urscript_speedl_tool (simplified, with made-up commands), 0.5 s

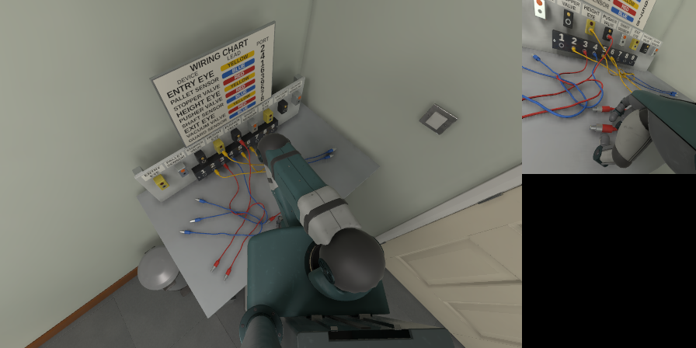R 65 921 223, -37 93 6, 3 -5 100, 16, tips 17 25 107, 17 69 107, 7 43 75. Camera 941, 0 88 47, 100 0 0

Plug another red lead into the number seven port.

speedl(in_tool([-0.013, 0.027, 0.040, -0.03, 0.02, 0.07]), a=5)
rq_move(212)
set_thumb([0.000, 0.000, 0.000])
set_index([0.000, 0.000, 0.000])
set_middle([0.000, 0.000, 0.000])
